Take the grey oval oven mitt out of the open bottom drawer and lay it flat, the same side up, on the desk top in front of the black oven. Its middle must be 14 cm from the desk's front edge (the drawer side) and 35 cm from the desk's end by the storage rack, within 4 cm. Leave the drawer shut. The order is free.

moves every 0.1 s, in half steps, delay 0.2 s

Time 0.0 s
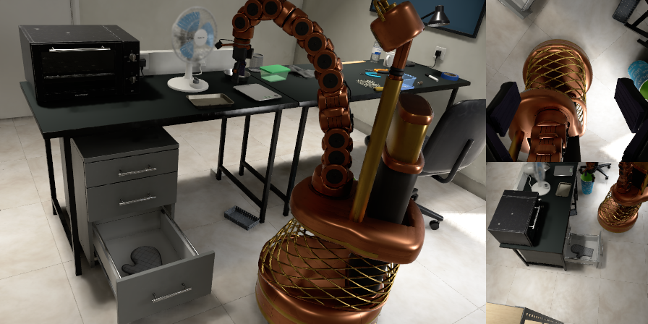C528 R509627666500600500523500597096e562569645

hold
R496506498
R490514492500500500497
R477528481501500502500
R462544471502500503500
R452560463501502506500
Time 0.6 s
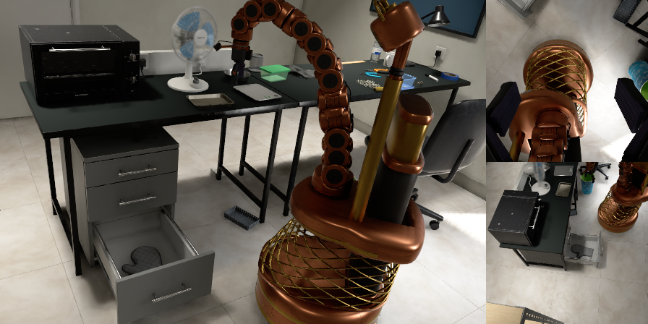C528 R508629665500600500523500597096e561569644

R444570457502502508491
R441574451502500508500
R438576451502500508494
R439578452502502508500
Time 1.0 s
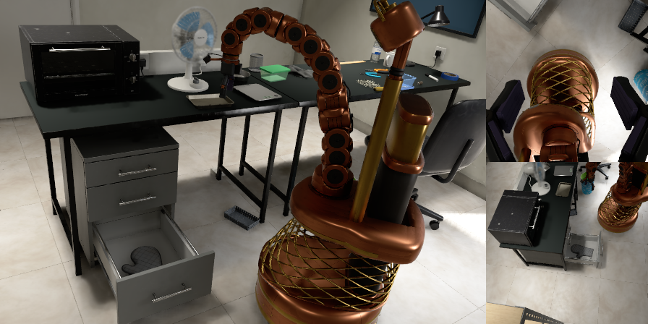C528 R496642657497600502524499597087e555573641

R439576452502502508497
R441574451502500508500
R442572453502500508500
R449564458501500506500
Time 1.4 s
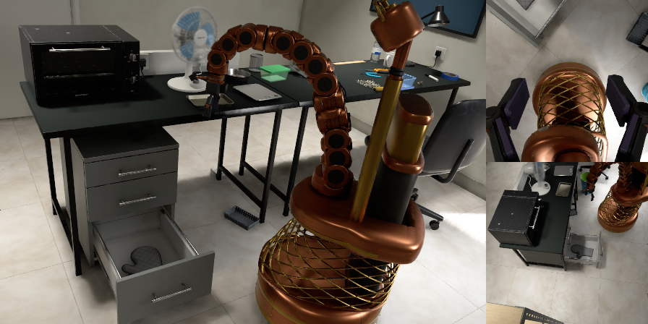C528 R483659647493600504525498597081e545580634

R457552467501502506497
R467540476501502506500
R473530479501500506497
R469536475501500506500
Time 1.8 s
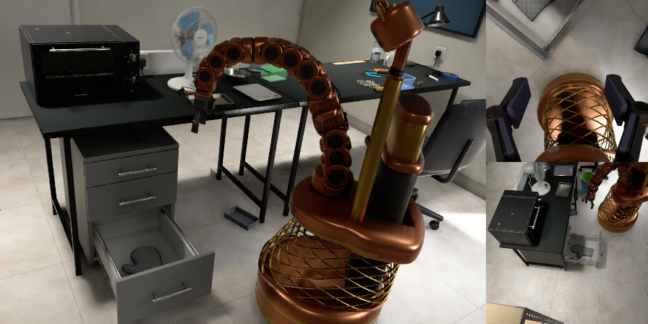C528 R473672639491599506526497597078e535587628

R459550466501500506497
R449566461501500506500
R444572457501500506496
R439574452502502508500
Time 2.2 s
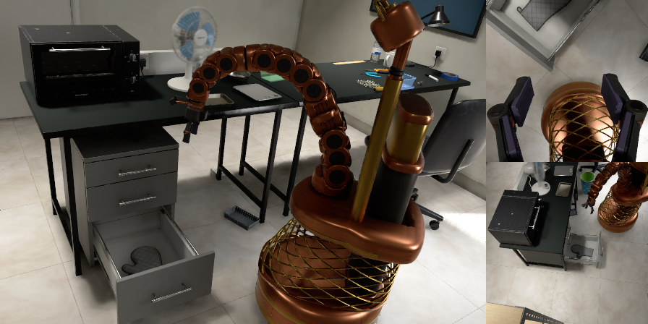C528 R466681632487599507526497597073e529592624

R436576452502502508497
R439576452502500508500
R441578451502500508497
R439578452502500508500
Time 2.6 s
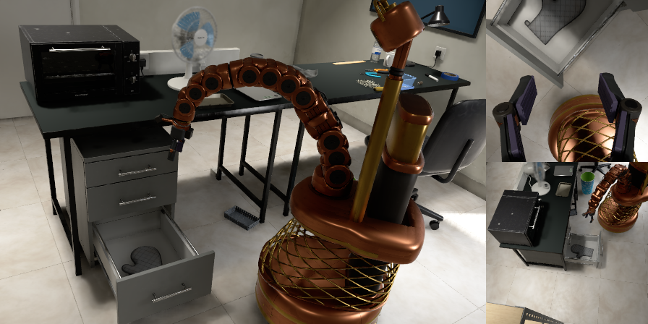C528 R454695624484598508527496596066e517605617

R438576451502500511497
R440572454502502511500
R449566458
R460550468501500506500
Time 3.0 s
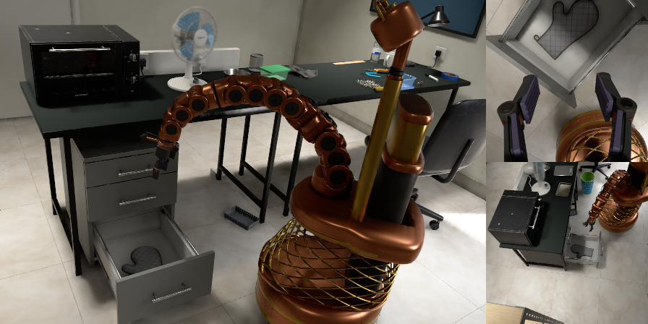C528 R441711614480598510527495596061e505620609

R476534479
R487516489
R495504496
R499500498499500503500
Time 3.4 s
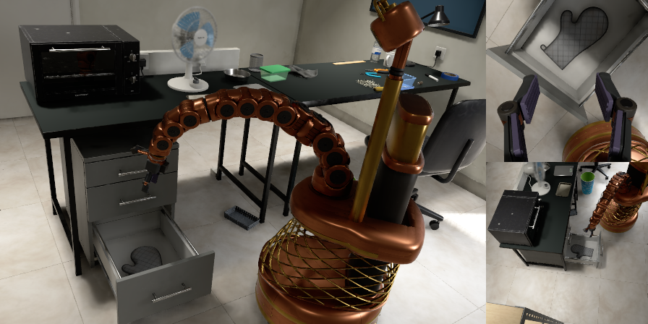C528 R433723606478597512528495596061e499632604

R500500500
hold
R500502500
R500508500e500508500
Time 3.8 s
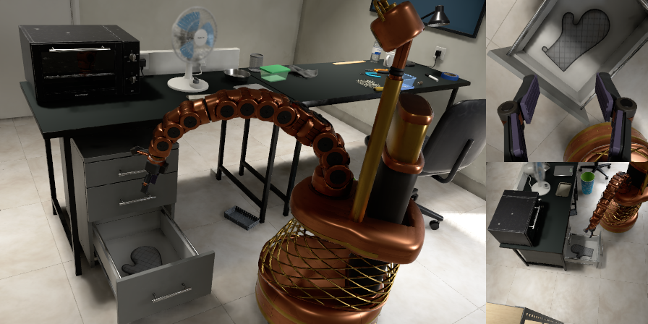C528 R432723606477596512528495596061e499632604

R500518500e500520500
R500530500e500530500
R500538500e500536500
R500544500e497542499
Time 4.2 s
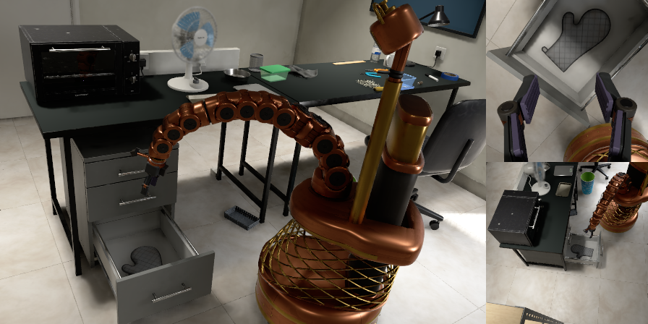C528 R432726606476596512528495596061e498634604

R500550500e497548499
R500550500e497548499
R500544500e500544500
R500542500e500542500
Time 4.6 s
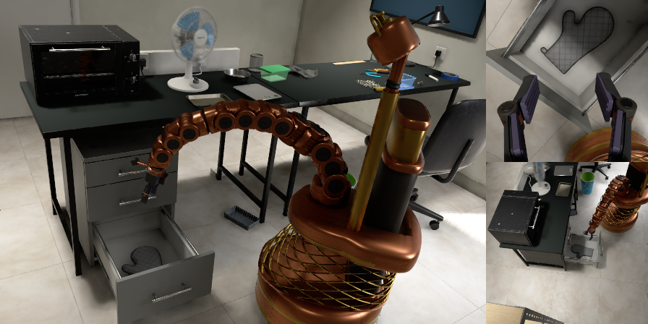C528 R432736606477597512528495596061e498643604

R501540502e500540500
R500540500e500540500
R500538500e500540500
R501542502e500542500
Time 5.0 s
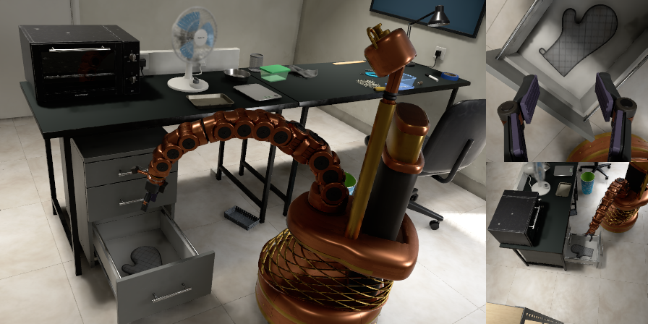C528 R432745606476596512528495596061e498652604

R500544500e500544500
R500542500e500544500
R499542503e501542502
R500540500e500540500
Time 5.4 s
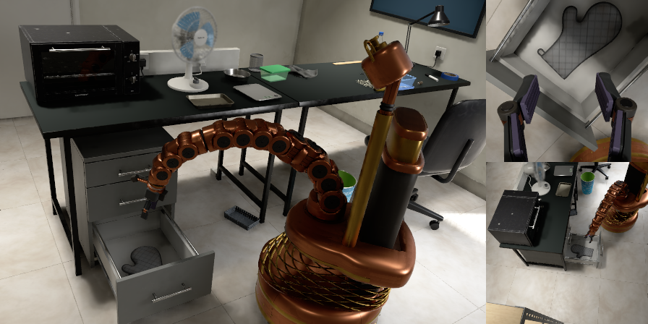C528 R432753606476596512528495596061e498661604

R499542498e500542500
R500536500e500538500
R500538500e500538500
R500536500e500538500
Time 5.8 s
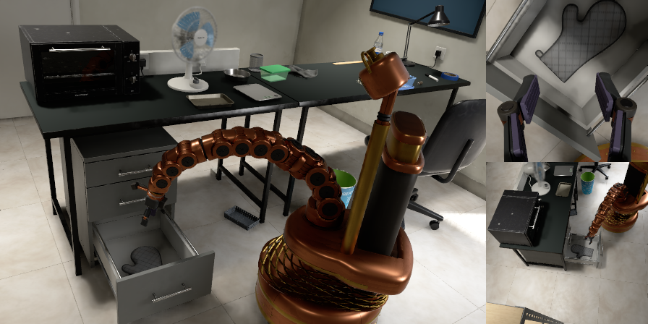C528 R432763606476596512528495596061e498670604

R502542499e500542500
R500538500e500538500
R500536500e498536501
R500532500e500532500
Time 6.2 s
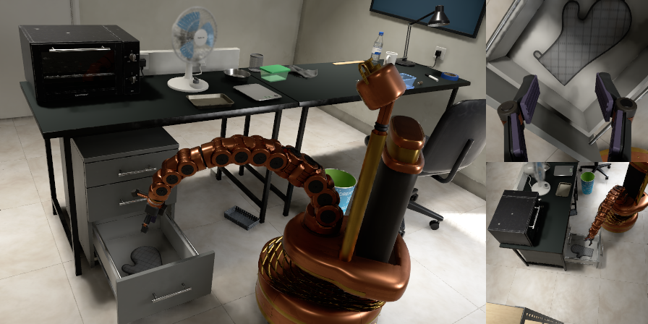C528 R432772606476596512528495596061e498679604

R501534502e500534500
R500538500e500538500
R500538500e500538500
R500534500e500534500
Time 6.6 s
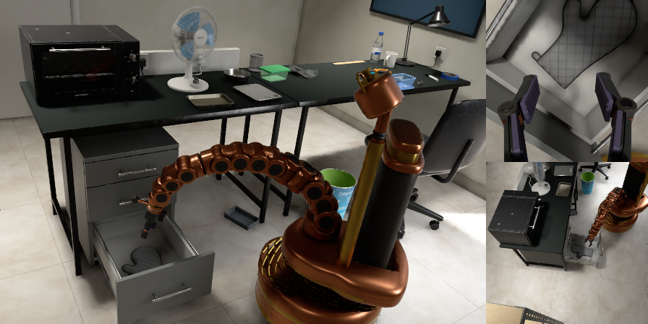C528 R432779606476596512528495596061e498686604

R500528500e500530500
R500518500e503524501
R500508500
hold
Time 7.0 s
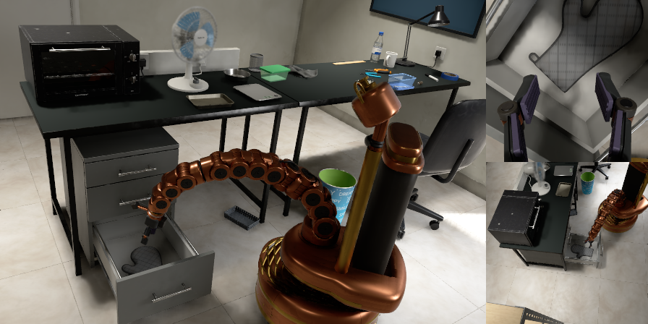C528 R432785606476596512528495596061e498693604

hold
R500502500
hold
hold
R497508502
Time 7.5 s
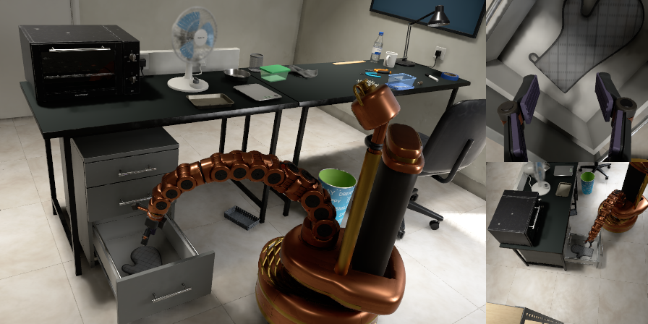C528 R432786606476596512528495596061e499695604

R490518506501500502500
R479536512503500505500
R468554517503500510500
R459574522504500511500
R453584526505502513500
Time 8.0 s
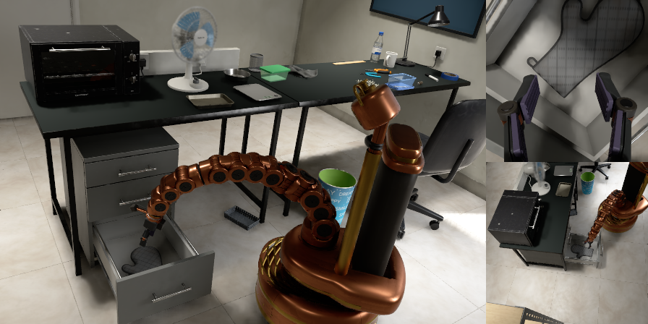C528 R430790608475596513528495596061e497699605

R451592527505502513500
R449590528506500515500
R449590528507500516500
R449590528506500518500
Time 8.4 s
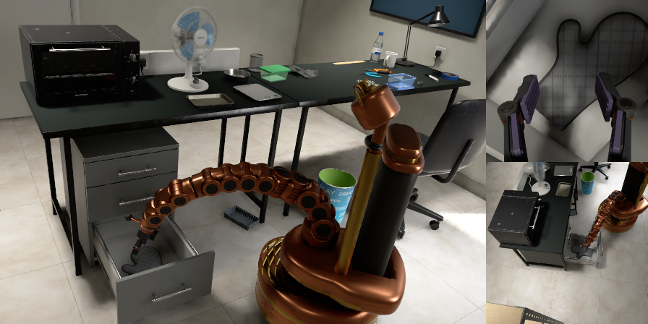C528 R420807613469593517530493595061e490716608

R453584526505500516500
R460578524505500513500
R468556517504500511500
R479538512503500510500
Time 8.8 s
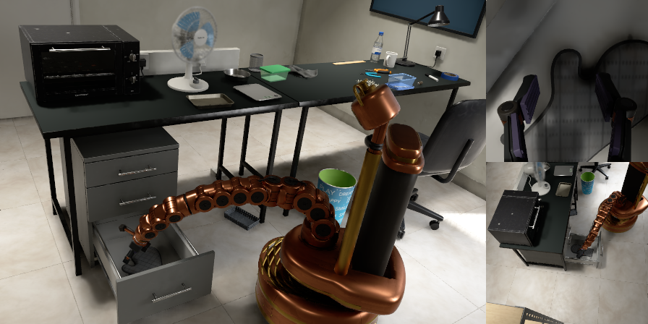C528 R409826619460589521531492595061e486739612

R490520506
R497506502
hold
hold
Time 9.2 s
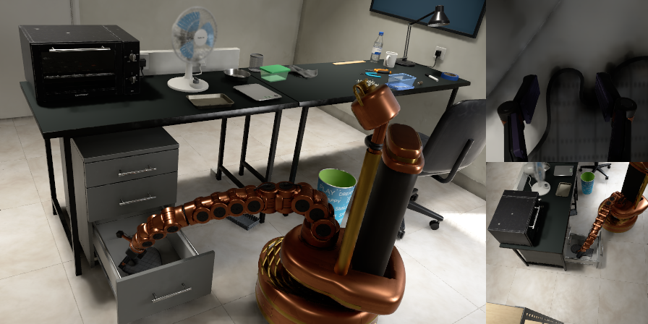C528 R405835621456587523532491594061e485751612

R500510500
R500520500
R500530500
R499534498
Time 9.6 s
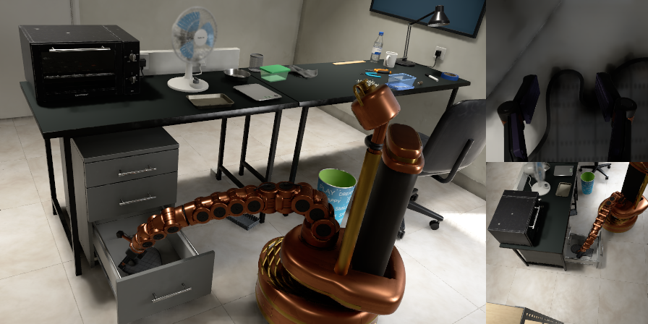C528 R404835622455586523532491594061e485751612

R499532498
R500524500
hold
hold
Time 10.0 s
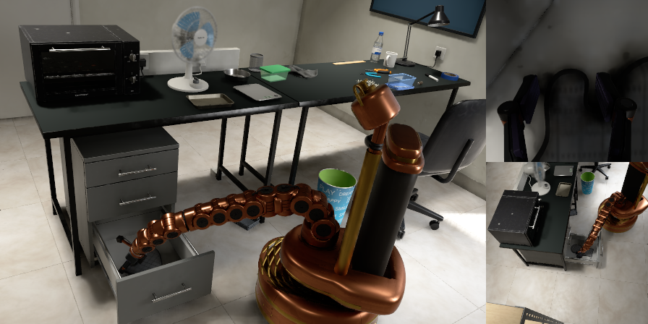C528 R404842621455587523532492594061e485759612

R500500500
R500502500500500500460
R500502500500500500460
R500500500500500500460
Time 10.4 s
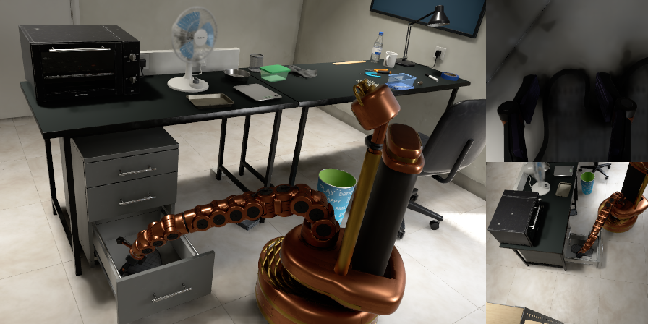C528 R404843622455586523532492594061e485761612

R500500500500500500460
R502500499500500500460
R502500499500498500490
R500500500500498500490
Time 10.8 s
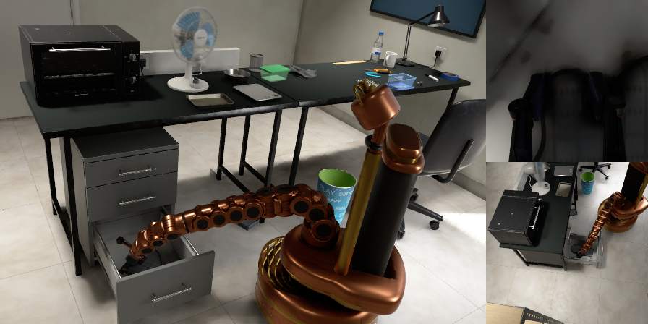C528 R404843622455586523532492594046e485761612

R500502500500500500490
hold
hold
hold
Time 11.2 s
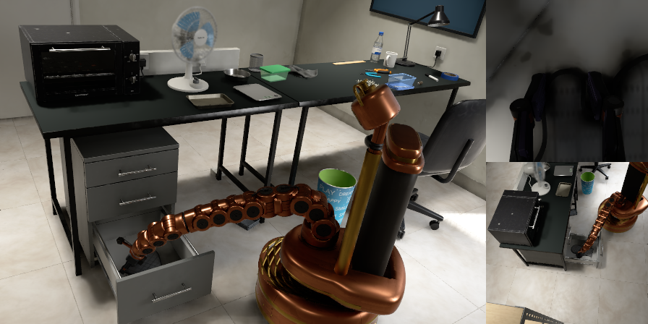C528 R404843622455586523531491595044e485760612

R497502499500500500490
hold
R500502500
R500502500498500501500
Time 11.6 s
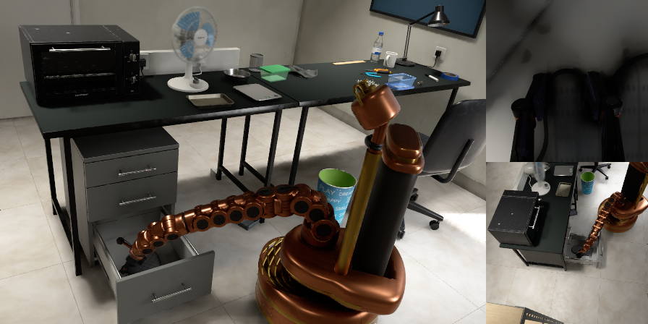C528 R404843621455586524532491594042e485761612

R500500500498500501490
R500490500
R500474500
R500448500
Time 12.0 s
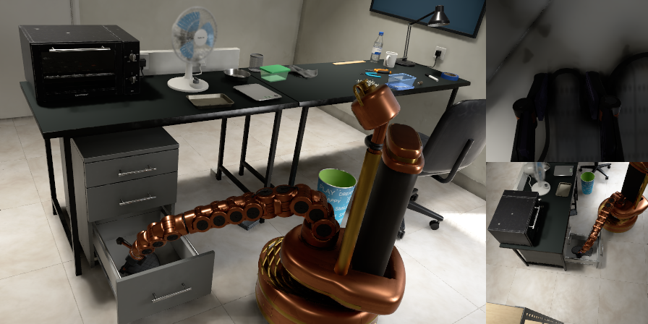C528 R404843621455586524532490594040e485761611

R500422496499500498490
R505406492
R505394492
R507392491
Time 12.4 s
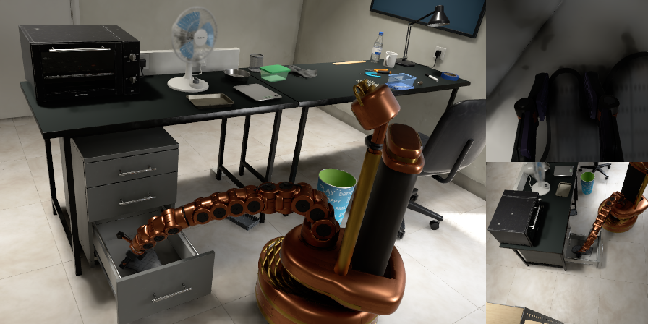C528 R405834621454586523532492594037e485749612

R506390490501500497490
R506386487
R510394482
R509408480
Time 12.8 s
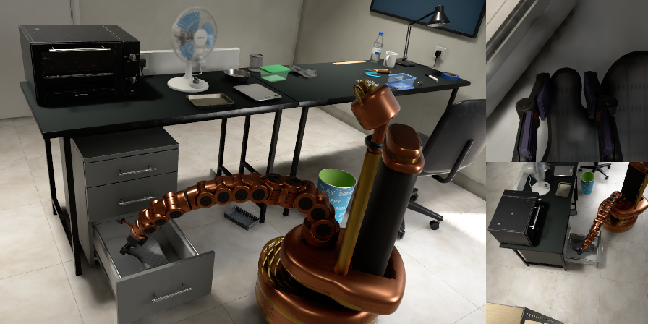C528 R406814619454586523531492595036e487728610

R508428479
R508444482499500498490
R510456482
R513452478502494499500
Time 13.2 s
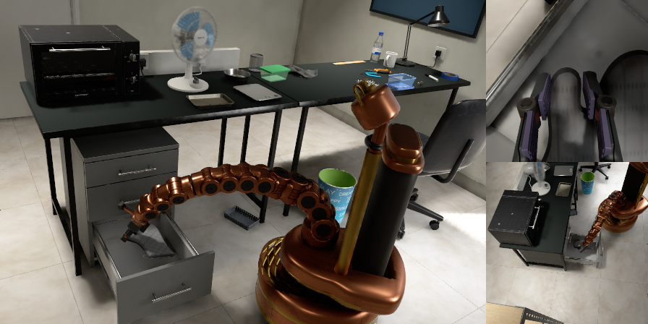C528 R408792615454586523531492595034e491712607

R516440472502486499500
R518440471501476497500
R516446472499470498490
R516446472499466498500
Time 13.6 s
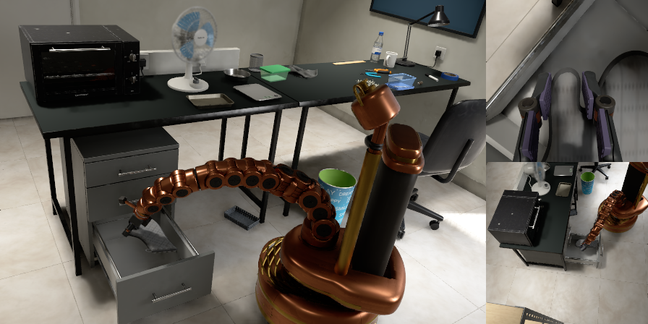C528 R411781610453586521527491596032e495702604

R519450473501462497500
R519446473499462498500
R520446479499464498500
R518456483501466497490
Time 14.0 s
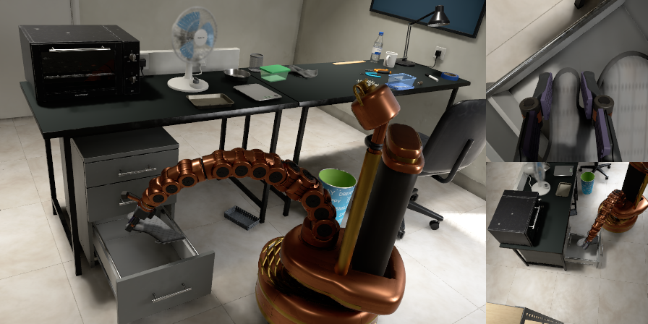C528 R415771604449586509502491600030e501690604

R512460488502470499500
R509468492500478500500
R509476495499482498500
R511472496499480498500
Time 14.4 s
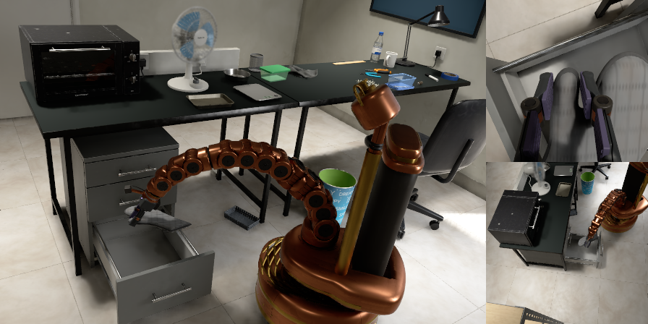C528 R419761600449586496477491597028e505681608

R514462496502472499490
R518452494502466499500
R519450496499464498500
R514454501499468498500
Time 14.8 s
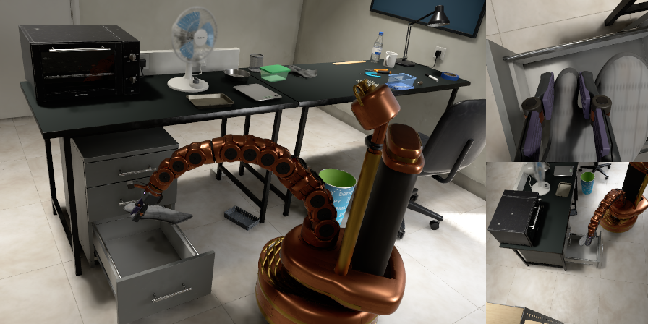C528 R421754599450586488462491592027e508676612

R513462502500474500500
R508470502500480500500
R511474503502482499490
R512470505502478499500
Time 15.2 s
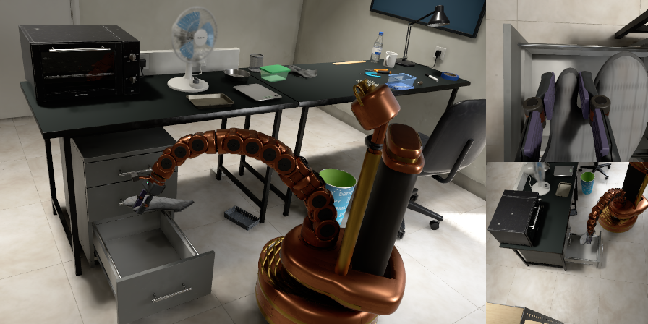C528 R424746599454586477443491582025e510672617

R514460508500472500500
R516454511499466498500
R517448513499462498500
R519448517500462500500
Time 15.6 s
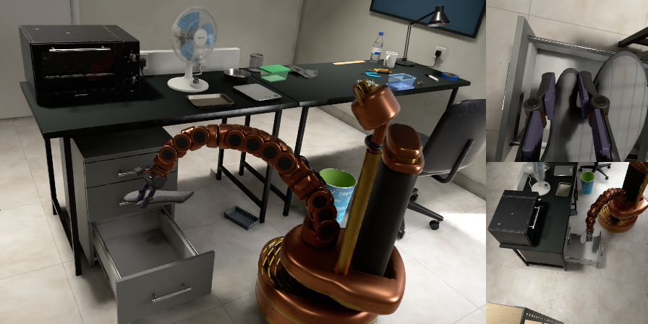C528 R427738600459586470429491570024e511669621

R517446520500462500500
R516452519500464500500
R512460516500470500500e476526514
R509472511500478500490e477526509
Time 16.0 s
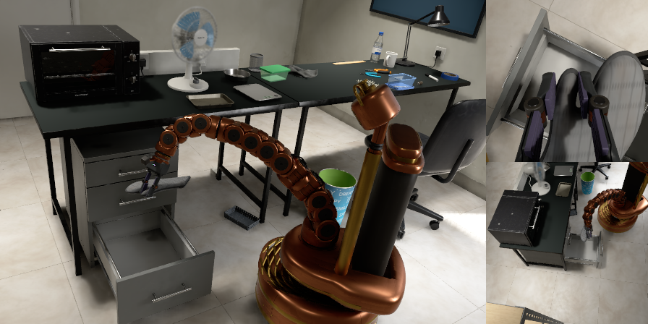C528 R431729603468586461414491551023e510668628

R505482509502486499500
R502490503
hold
hold
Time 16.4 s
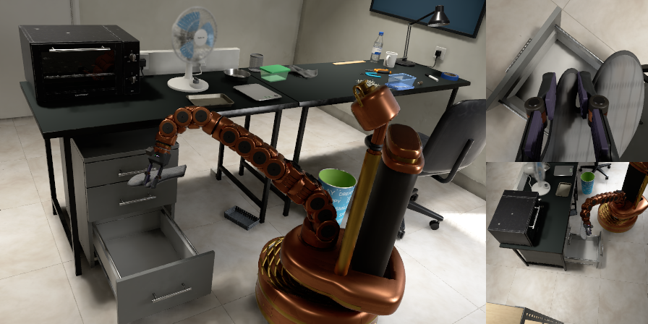C528 R433720606476586455406491532023e506672630

R500500500500500500500
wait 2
R500498500
R500492500
R498486501e498488501
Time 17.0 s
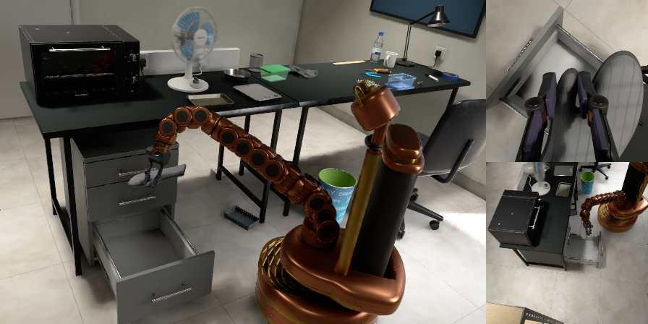C528 R434720606477586455405491531022e506673630

R499480503e500476500
R501472502e500468500
R500466500e500466500
R500460500e500464500
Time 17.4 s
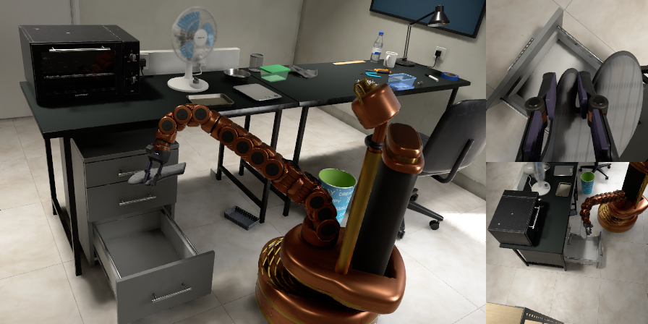C528 R433718606477586455405492531022e506671630

R500456500e497464499
R500452500e497464499
R500456500e497464499
R500462500e500462500
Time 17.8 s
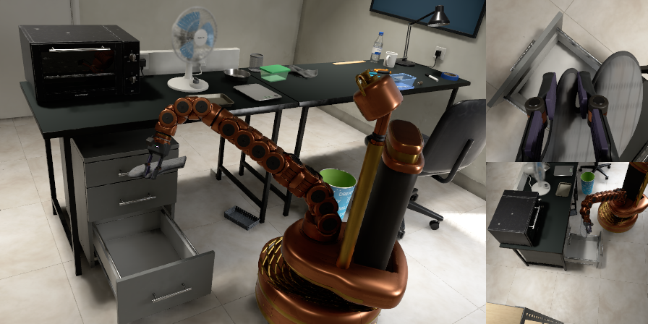C528 R434710606477586455405491531022e505663630

R501464502e500462500
R501460502e500460500
R500460500e499460498
R502458499e499458498
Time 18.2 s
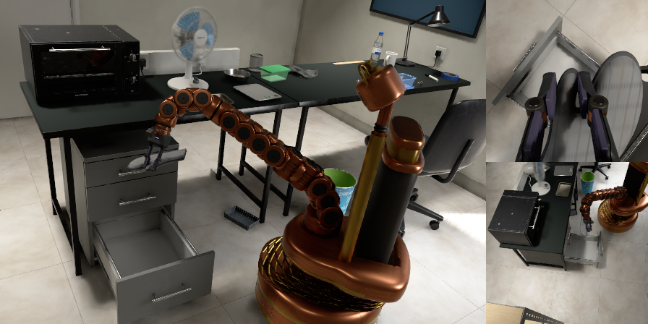C528 R433701606477586455405491531022e505656630

R502460499e502458499
R500462500e500460500
R500460500e499462498
R501458502e499462498
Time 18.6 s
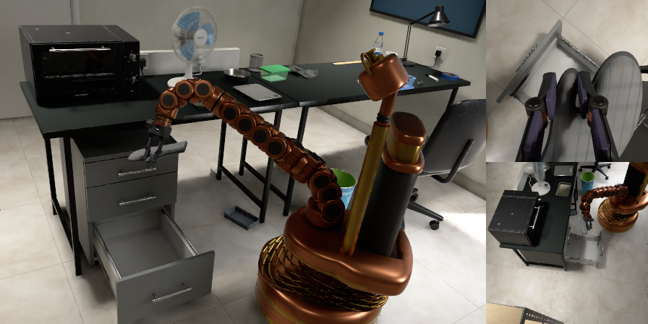C528 R434692606477586455405491532022e505647630

R500460500e500460500
R500462500e500462500
R500464500e500462500
R500462500e500462500
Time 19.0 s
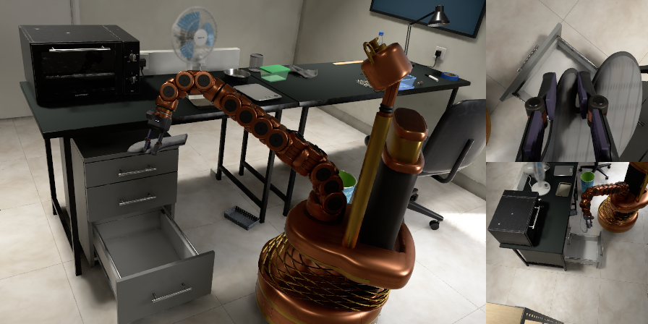C528 R433684606477586455405491532022e505639630

R500464500e500462500
R501462502e500462500
R501464502e500464500
R501464502e501464497
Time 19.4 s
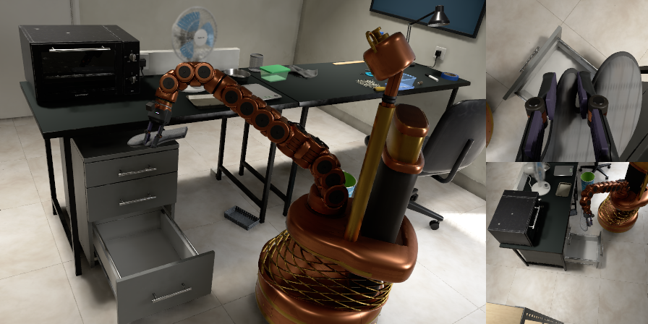C528 R433676606477586455405491531022e505631630

R500464500e499462498
R500460500e499460498
R500458500e499460498
R500458500e500460500
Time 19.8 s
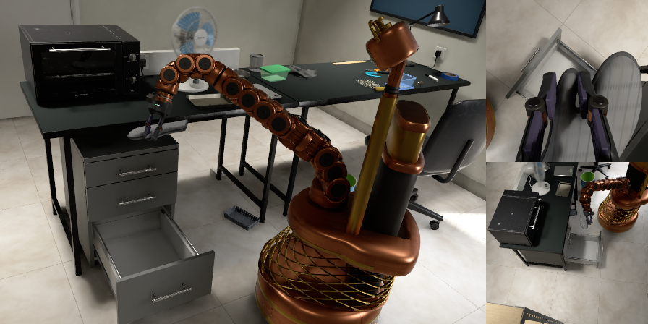C528 R434670606477586455405491532022e505623630

R500460500e500462500
R500464500e500462500
R500464500e500462500
R500462500e499462498
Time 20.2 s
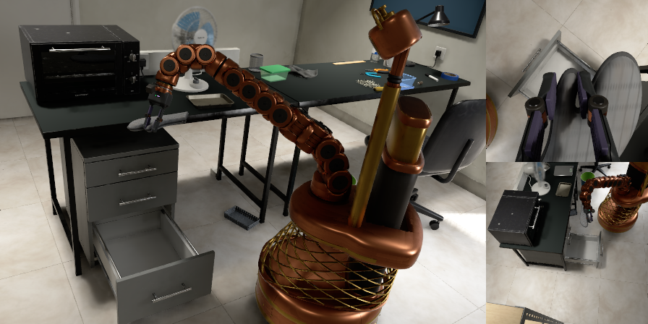C528 R433660606477586455405491531022e505615630

R501460502e502460499
R501462502e502460499
R500458500e499460498
R500456500e499458498
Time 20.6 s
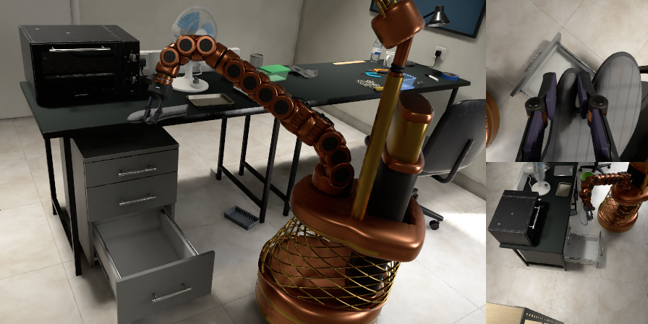C528 R433653606477586455405491532022e505607630

R502458499e500458500
R502462499e500462500
R500464500e499464498
R499462503e499462498
